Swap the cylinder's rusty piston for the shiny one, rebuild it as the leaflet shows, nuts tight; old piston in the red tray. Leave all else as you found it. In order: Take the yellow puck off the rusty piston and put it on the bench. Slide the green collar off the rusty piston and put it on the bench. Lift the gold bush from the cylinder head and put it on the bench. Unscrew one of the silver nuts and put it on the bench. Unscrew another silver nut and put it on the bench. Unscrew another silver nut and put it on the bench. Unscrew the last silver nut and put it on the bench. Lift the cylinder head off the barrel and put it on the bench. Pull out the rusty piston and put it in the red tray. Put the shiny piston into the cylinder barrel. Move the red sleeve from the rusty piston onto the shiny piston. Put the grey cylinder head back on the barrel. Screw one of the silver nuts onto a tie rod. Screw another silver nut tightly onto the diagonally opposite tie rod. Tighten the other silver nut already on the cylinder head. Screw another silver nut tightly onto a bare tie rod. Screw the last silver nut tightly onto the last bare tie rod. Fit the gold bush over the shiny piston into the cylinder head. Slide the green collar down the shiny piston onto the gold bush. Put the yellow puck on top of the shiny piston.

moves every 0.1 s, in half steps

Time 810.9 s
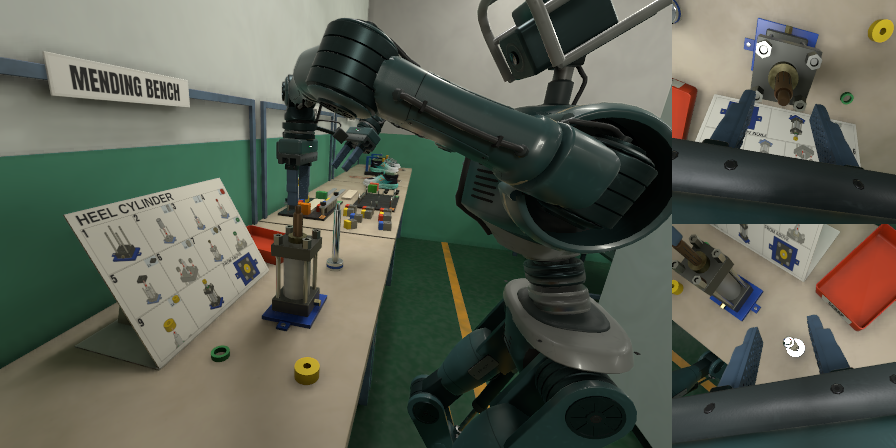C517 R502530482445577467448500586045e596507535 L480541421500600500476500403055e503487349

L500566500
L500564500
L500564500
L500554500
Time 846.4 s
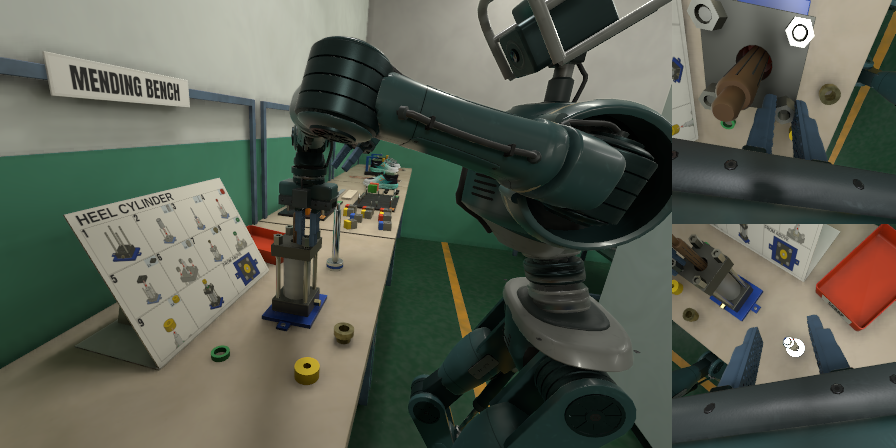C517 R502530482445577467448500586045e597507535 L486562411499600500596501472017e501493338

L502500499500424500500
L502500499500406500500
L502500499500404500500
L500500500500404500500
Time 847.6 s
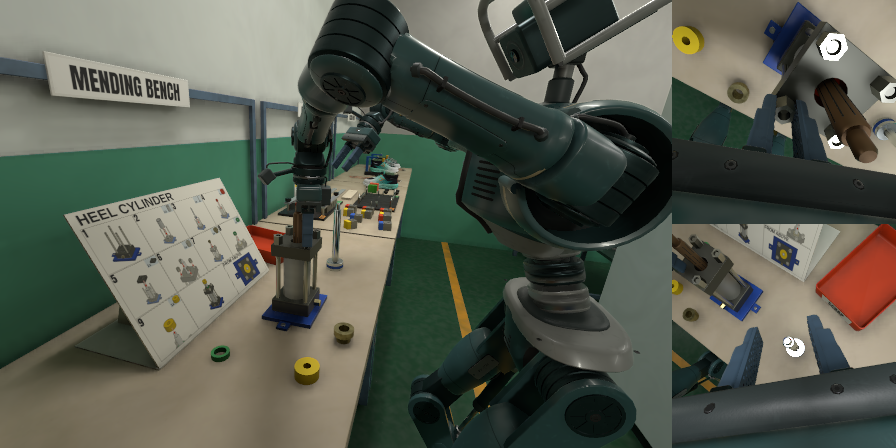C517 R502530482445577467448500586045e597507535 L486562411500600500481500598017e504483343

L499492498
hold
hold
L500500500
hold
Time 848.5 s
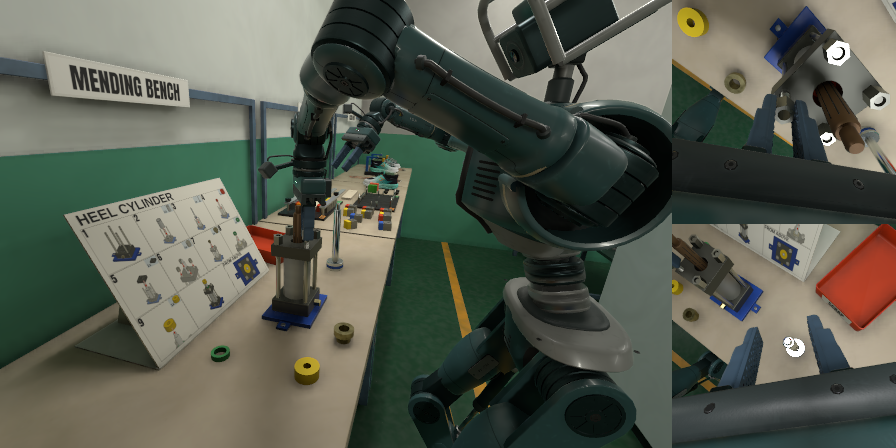C517 R502530482445577467448500586045e597507535 L486557411500600500475500597017e505481342

L494462496500526500500
L488472492500534500500
L479488487500536500500
L470506482500538500500
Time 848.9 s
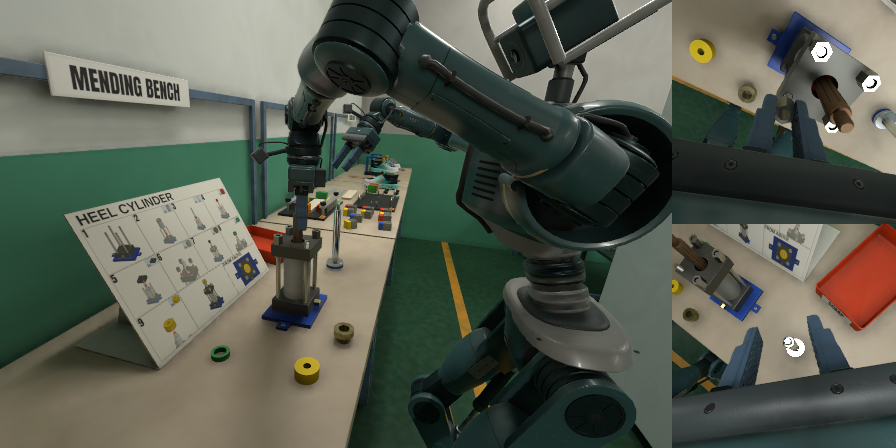C517 R502530482445577467448500586045e597507535 L483552409500600500500500600017e505481339

L466518478500538500500
L463526475500536500500
L461530476500536500500
L461532476500538500500
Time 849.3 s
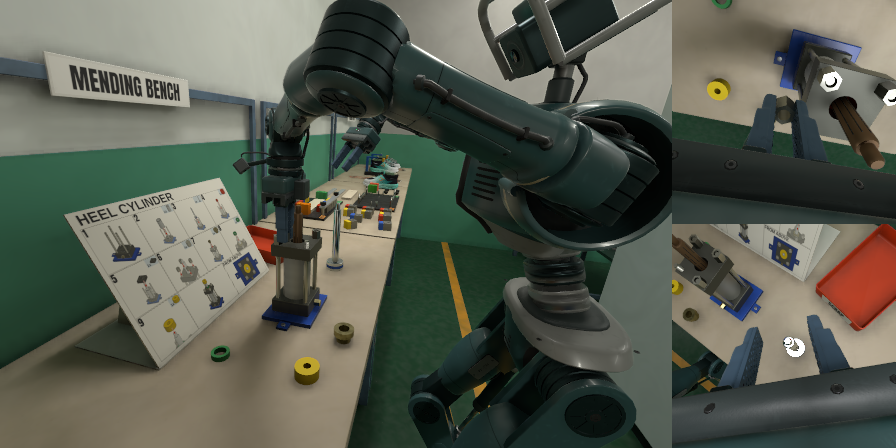C517 R502530482445577467448500586045e597507535 L476557404500600500524500597017e503486336

L464532477500538500500
L466532478500538500500
L469534479500538500500
L470536481500538500500
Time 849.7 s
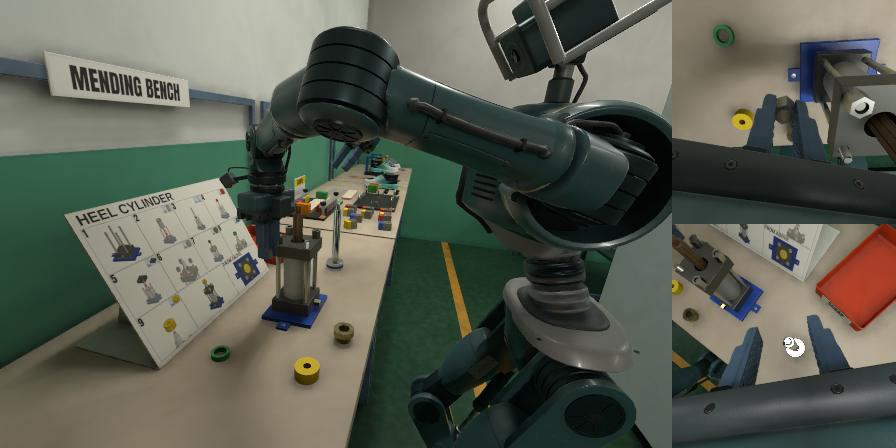C517 R502530482445577467448500586045e597507535 L467565398500600500553500585017e502492334

L473538483500538500500e496518500
L474538485500536500500e496520500
L477538486500536500500
L478540485500538500500
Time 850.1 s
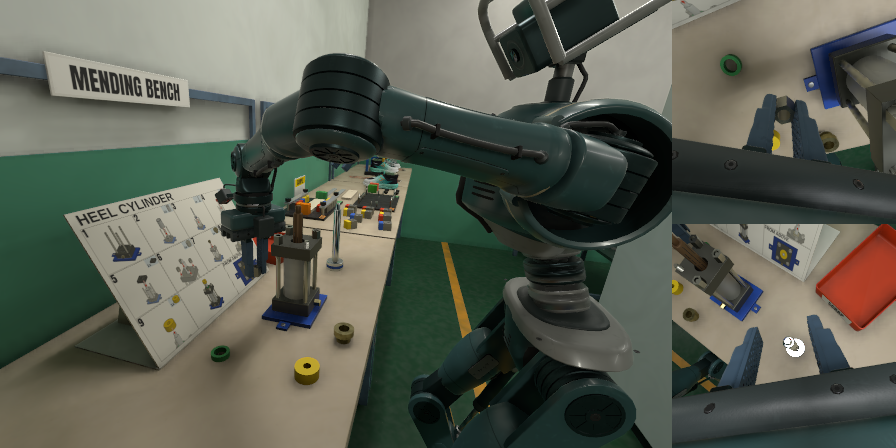C517 R502530482445577467448500586045e597507535 L462574395500600500575500567017e500498334

L479542487501538502500
L482544488501538502500
L484546489500538500500
L485546491500536500500
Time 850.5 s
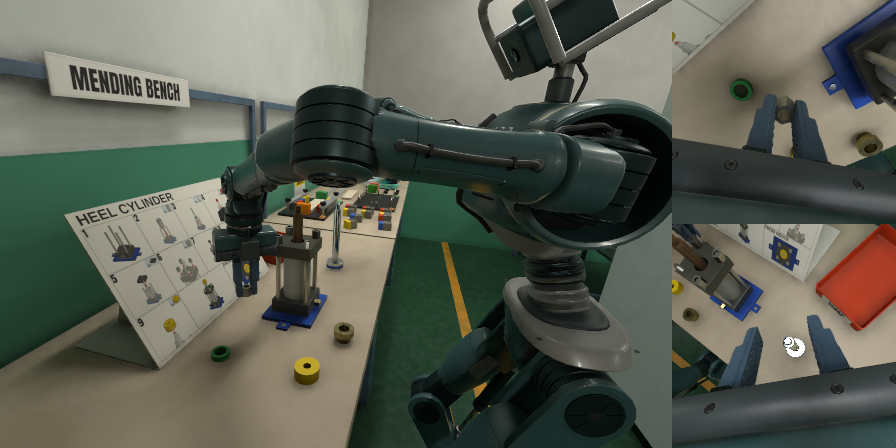C517 R502530482445577467448500586045e597507535 L458584392500600500590500543017e499504334

L489548494500536500500
L491548495500538500500
L493550494500538500500
L495552498500538500500
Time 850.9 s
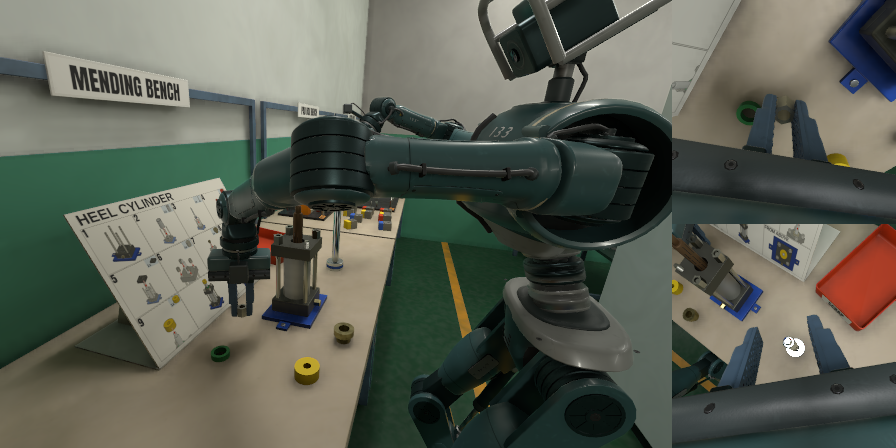C517 R502530482445577467448500586045e597507535 L456595391500600500599500516017e499511336

L497552497500536500500
L497550499500528500500
L500546500500516500500
L500534500500508500500
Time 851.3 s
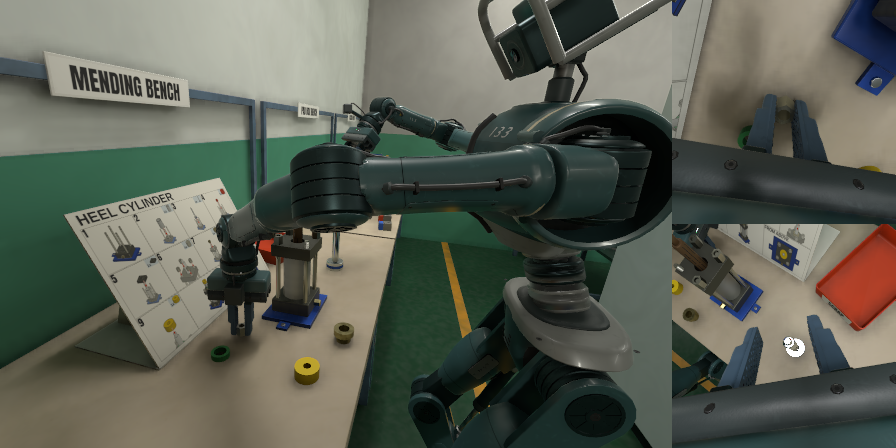C517 R502530482445577467448500586045e597507535 L456605391500600500600500498017e499518338

L500522500
L500510500
hold
hold
L502504499500500500510
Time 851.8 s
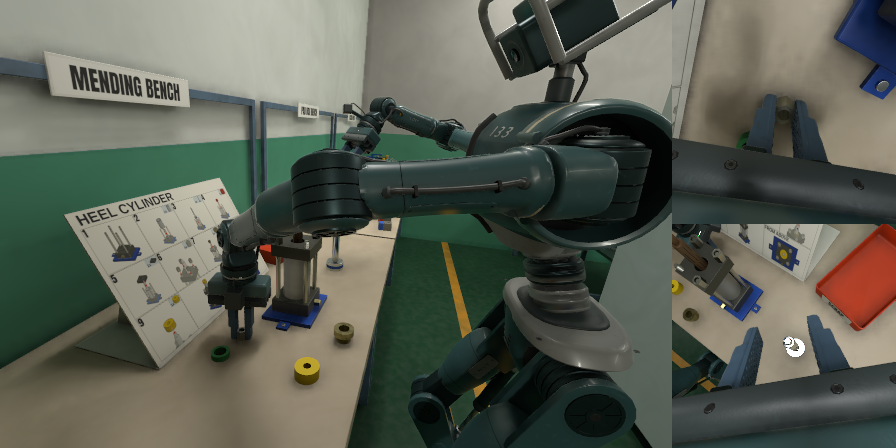C517 R502530482445577467448500586045e597507535 L456607391500600500600500498017e499520339

hold
hold
hold
L500492500
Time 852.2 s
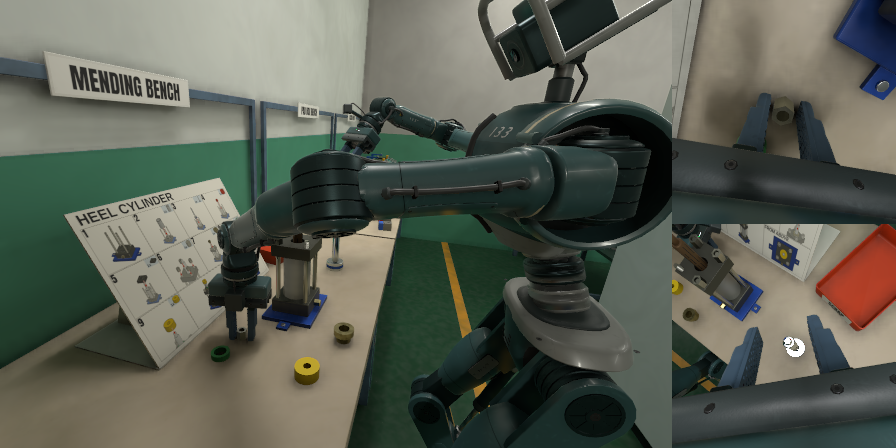C517 R502530482445577467448500586045e597507535 L456607391500600500600500498027e499520339

L498480501
L498458501500504500500
L500436500500514500500
Re500500500 L501422502500526500500e501452487
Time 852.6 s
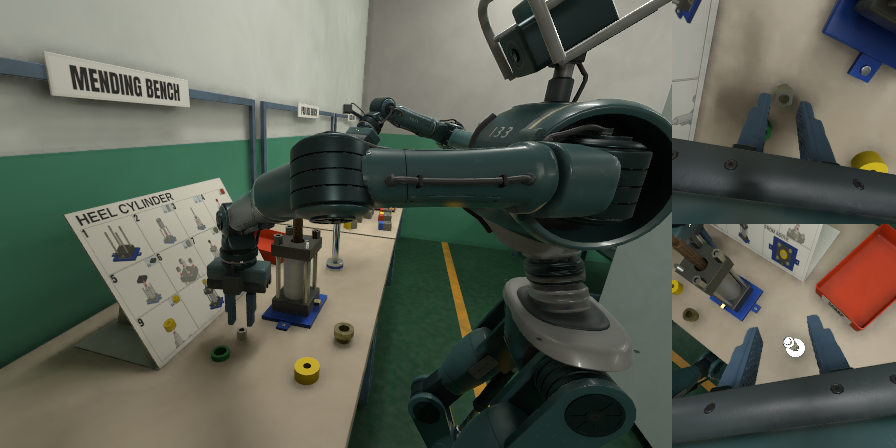C517 R502530482445577467448500586045e597507535 L456596391499600500600501490027e499515336

L502418504499534498500
L503420507499536498500
L505422511500536500500
L506426515500536500500
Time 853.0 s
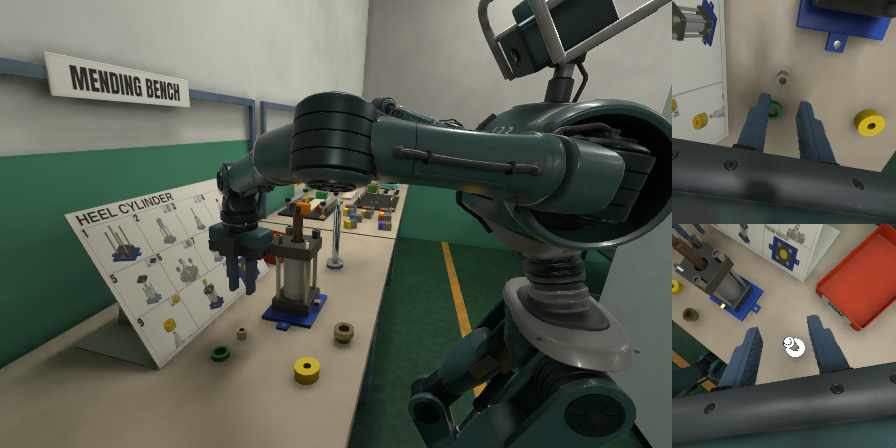C517 R502530482445577467448500586045e597507535 L457579393499600500593501464027e499506334

L507430516499536498500
L509436520499536498505
L510438522500538500500
L513442525500538500500
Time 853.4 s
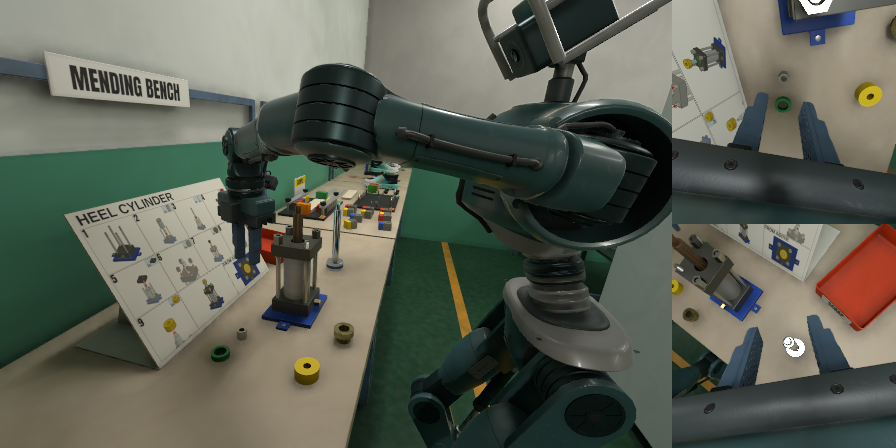C517 R502530482445577467448500586045e597507535 L459565397499600500580500439032e500499335

L514446527500536500500
L514450531500536500500
L514456533499536498500
L516458537499536498500
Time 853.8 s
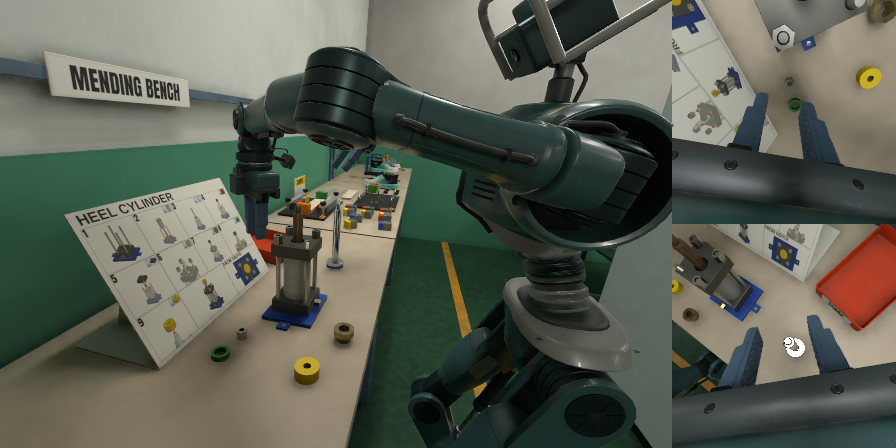C517 R502530482445577467448500586045e597507535 L462554404500600500560500420032e500495339

L517462538500536500500
L520466541500536500500
L522470545500536500500e504482535
L522474549500538500500
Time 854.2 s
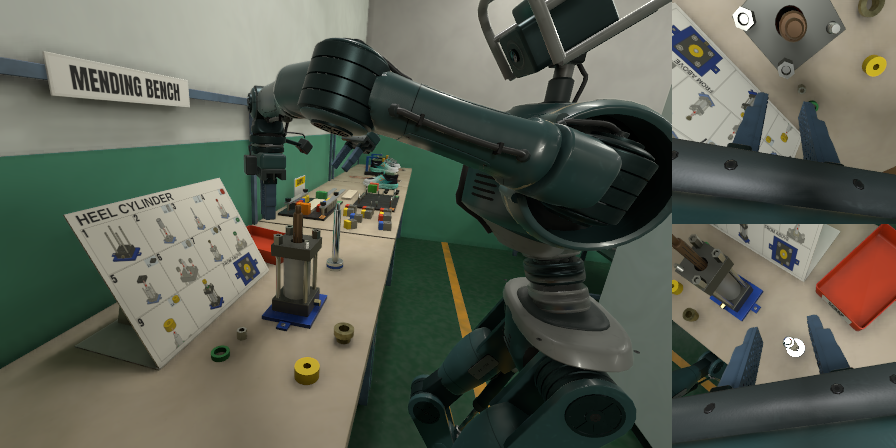C517 R502530482445577467448500586045e597507535 L466547414500600500536500407032e501492346

L524478551500538500500
L525484552500536500500
L525492552500536500500
L523504547501536497500
